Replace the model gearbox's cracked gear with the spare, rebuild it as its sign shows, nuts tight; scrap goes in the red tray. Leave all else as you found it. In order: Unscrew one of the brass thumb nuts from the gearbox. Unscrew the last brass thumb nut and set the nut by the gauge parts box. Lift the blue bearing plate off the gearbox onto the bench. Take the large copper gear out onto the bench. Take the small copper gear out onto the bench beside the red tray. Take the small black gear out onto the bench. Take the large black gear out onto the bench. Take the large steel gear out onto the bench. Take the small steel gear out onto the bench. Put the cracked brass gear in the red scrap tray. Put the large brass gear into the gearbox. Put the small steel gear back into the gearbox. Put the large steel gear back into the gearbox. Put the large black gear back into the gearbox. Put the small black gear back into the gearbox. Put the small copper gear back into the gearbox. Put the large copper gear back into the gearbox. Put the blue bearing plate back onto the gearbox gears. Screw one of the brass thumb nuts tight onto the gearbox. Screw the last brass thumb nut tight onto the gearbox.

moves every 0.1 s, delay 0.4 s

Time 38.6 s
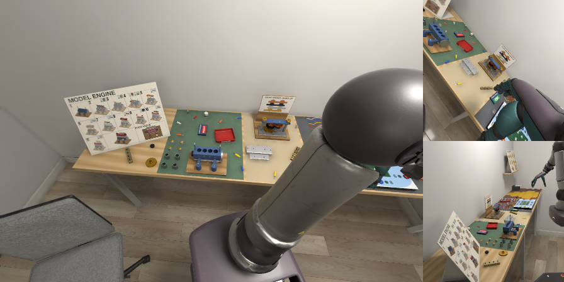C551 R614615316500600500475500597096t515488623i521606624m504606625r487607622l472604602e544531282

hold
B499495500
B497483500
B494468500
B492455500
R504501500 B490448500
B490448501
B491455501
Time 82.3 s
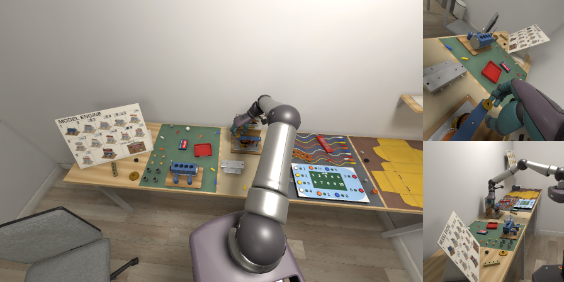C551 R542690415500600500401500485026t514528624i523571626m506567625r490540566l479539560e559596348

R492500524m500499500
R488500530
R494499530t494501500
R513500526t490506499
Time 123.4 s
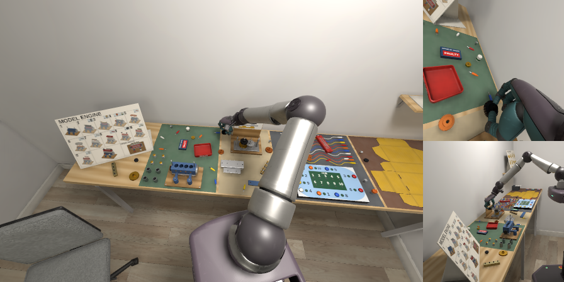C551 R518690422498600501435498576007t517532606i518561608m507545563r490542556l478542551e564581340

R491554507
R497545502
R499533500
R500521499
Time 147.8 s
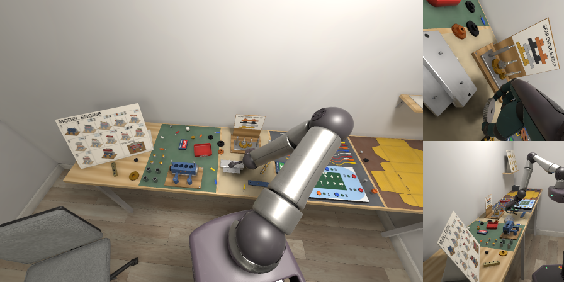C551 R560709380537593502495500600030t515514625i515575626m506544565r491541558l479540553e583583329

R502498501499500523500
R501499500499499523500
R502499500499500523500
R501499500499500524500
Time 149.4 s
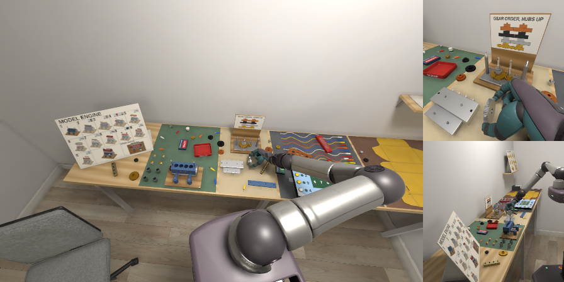C551 R557709381438578496494500600031t514514625i515575626m506545562r490542556l478542551e611607297

hold
R500500499t502511498r500501500
hold
hold
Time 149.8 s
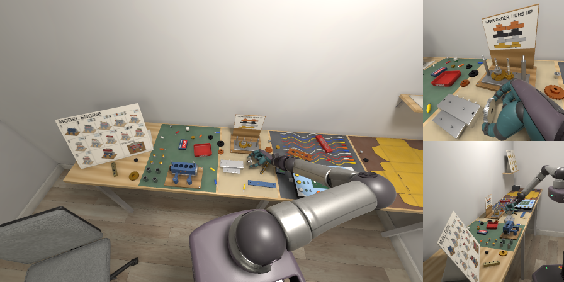C551 R557710382425566495494500600031t514514625i515575626m506545562r490542556l478542551e611615297

R499502499
R499505499
R501505499
R504503499
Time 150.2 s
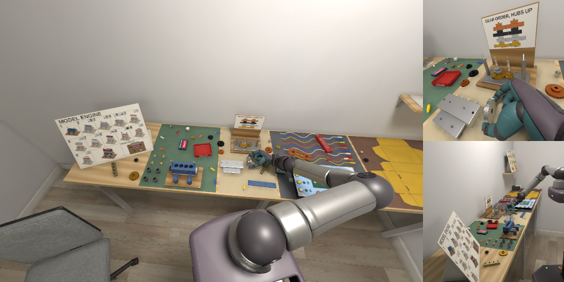C551 R557711382425566495494500600031t515514624i515575626m506545562r490543556l478542551e611615297

R506501500
R507501500
R507502500
R506502499
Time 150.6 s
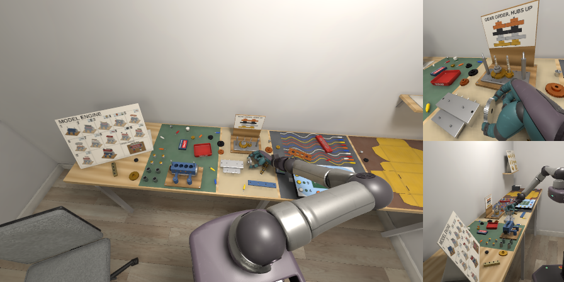C551 R557712382425566495494500600031t515514624i515575626m506545562r490543556l478542551e611616297

R506503499
R505504499
R505505500
R504506500
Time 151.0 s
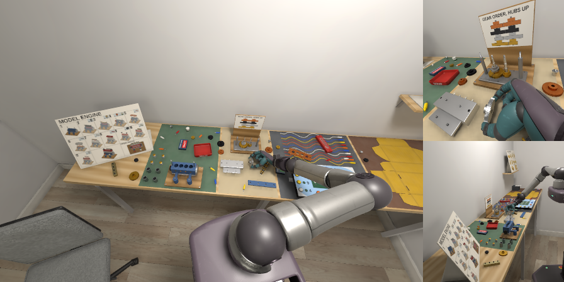C551 R559713382425566495494500600031t516514624i515575625m506545562r490543556l478542551e611617297

R503506499t499511499
R503506499t499508500i501492499
R502504499500501500500t500503500i500497500
Rt501499500i500501500
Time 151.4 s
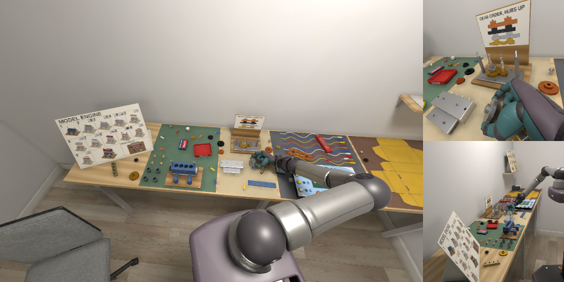C551 R562714382425566496494500600031t516514624i515575625m506545562r490543556l478542551e611618297

Rt501497500i500503500
R500498499t501495500i500505500
R499493499t500491500i500511500m500499505r500498503l500498504
R499488499501499499500t500495500m500498507r500498506l500499503
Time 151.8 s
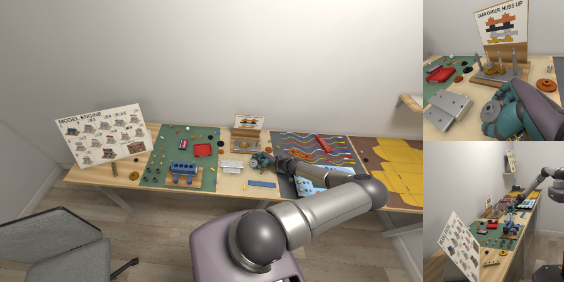C551 R563716382425566496494500600032t515514624i515575626m506545562r490543556l478542551e611619297

R498486499502498493500i500505500m500498507r500500505l501498505
R498486499503497487500m500500506r500500503l500500503
R497488499503496482500t499501500m500500505r500500502l500500503
R497488499503495480500r500500502l500500502
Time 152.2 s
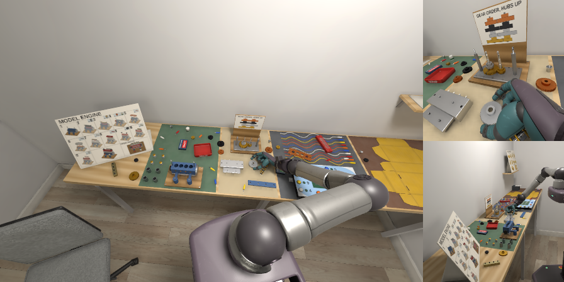C551 R563716382425566496495501600041t516508624i515582626m506545564r490542557l478541552e611619297

R497489499503495479500r500500502
R496489498503495478500r500500502l501500501
R496489498504495478500l501500501
R496489498504495478500r500499501
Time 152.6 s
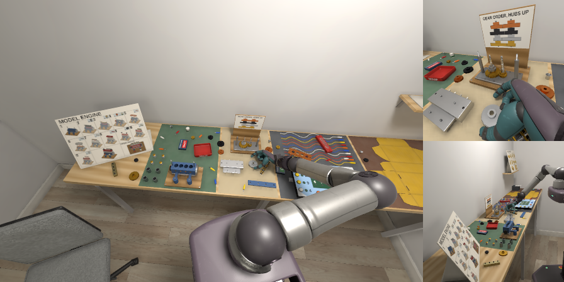C551 R563712382433574496492499600045t515506624i515587626m506543573r490541562l478540557e611612297

R496490498504495478500r500499501l500499501
R496490498504495478500
R495490498503495478500
R496490498503495479500
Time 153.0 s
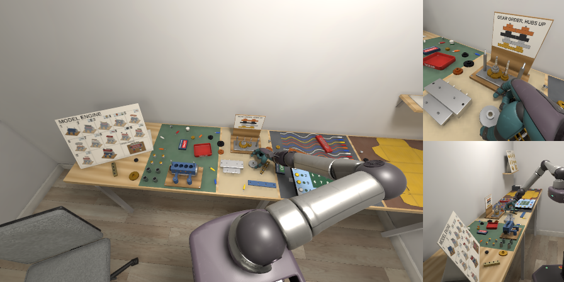C551 R563709382452588495486498599044t515506624i515587626m506543574r490541565l479540558e609601299

R496490498503495479500
R496491498504496480500
R497493498503497485500
hold
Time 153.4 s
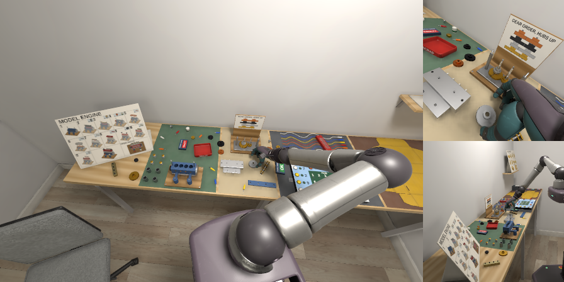C551 R563706381475597497480498598044t515506624i515587626m506543574r490540566l479539559e605591303

R499498499
hold
hold
hold
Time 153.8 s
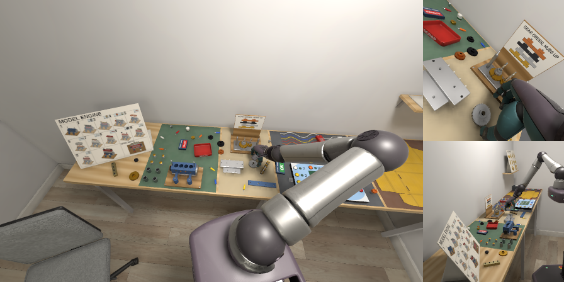C551 R563704381497600500476499597044t515506624i515587626m506543574r490540566l479539559e599582309

Rt500498500i500503500
Rt500492501i500509500
Rt500486500i500514499
Rt500485499i500514498
Rt501490498
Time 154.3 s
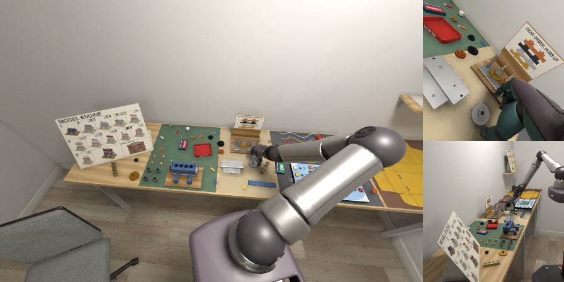C551 R562704381500600500475500597044t515506624i515587626m506543574r490540566l479539559e598581310

hold
hold
Rt500499500
Rt499505501i500495501
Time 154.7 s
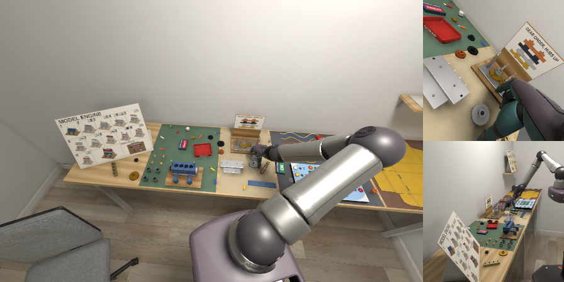C551 R562704381500600500475500597068t515490624i515604624m506543574r490540566l479539559e598581310

R499495499500499500500t500512501i501489501
R499490499500498500500t500514501i500486500
R499482500500496500500i500487493
R498477501500494500500t500506500i500486484
R498471504500493500500i501488484
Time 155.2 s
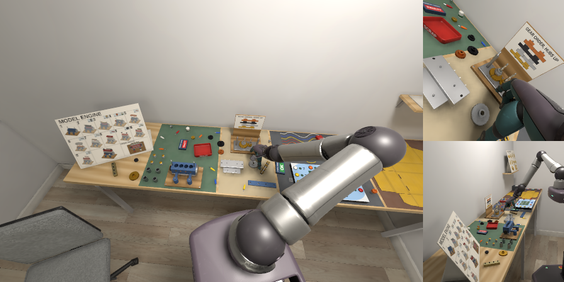C551 R562704381500600500475500597070t515489623i515604624m506543574r490540566l479539559e598581310

R496468507501492500500t500500497i501490491
R494467514501491500500t501505493i502490497
R492470520501490500500t501511485i502489500
R489477527500490500500t500511484i500495500
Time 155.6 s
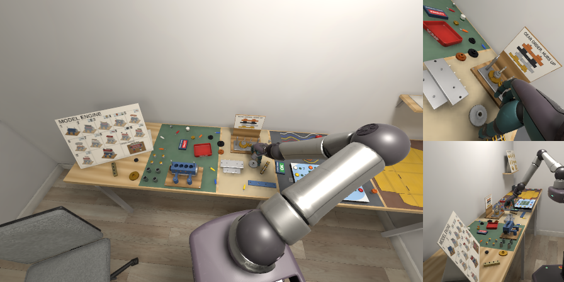C551 R562699381500600500471500596044t515504626i515583617m506543574r490540566l479539559e596577309

R488485532500490500500t500509489i500496500
R487491535500490500500t501509496
R486496536501490501500t501512499
R486498536501490501500t500501499i501498499
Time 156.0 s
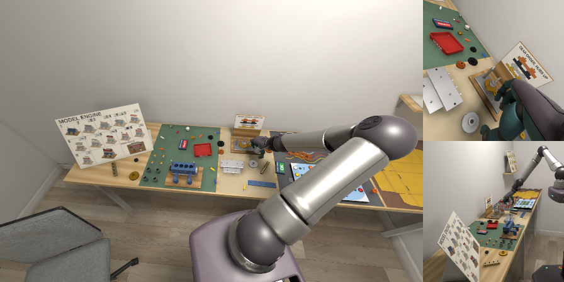C551 R561689386500600501462499593030t516511617i517569608m506543574r490540566l479539559e592569308

R486499536501491500500t500501500i500499500
R486501536501491500500t501501500
R486505534501490500500t501503500i500501500
R489513527501491500500t500501500i500499500e493525525
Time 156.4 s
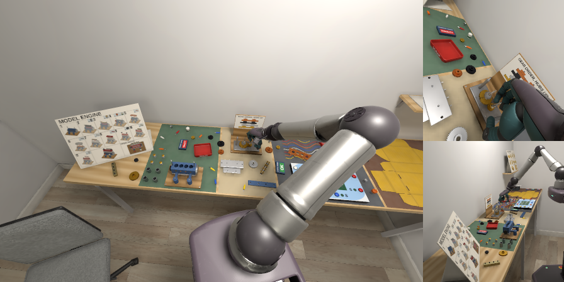C551 R557686396499600501452499588016t517524607i517565608m506543574r490540566l479539559e587570315

R492520520501491500500t500503499i501497499m500500499r500500499l500500499e497527521
R495525511501493500500t500502500i499500500m500501500r500500501l501500500
R497526505t500502500i500501500m500500501r500500501
R499526501500497500500m500500501l500500501
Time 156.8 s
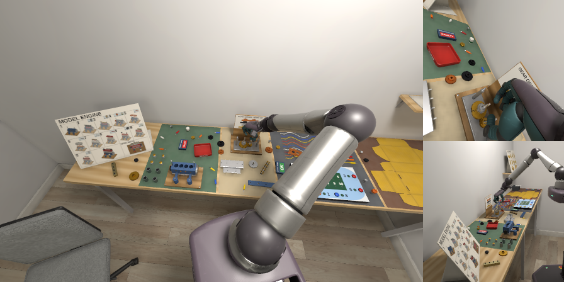C551 R553686408499600501443498582013t518526607i518565608m506543574r490540566l479539559e584575323

R499524500i500501500
R499523499
R500522499
R500519498
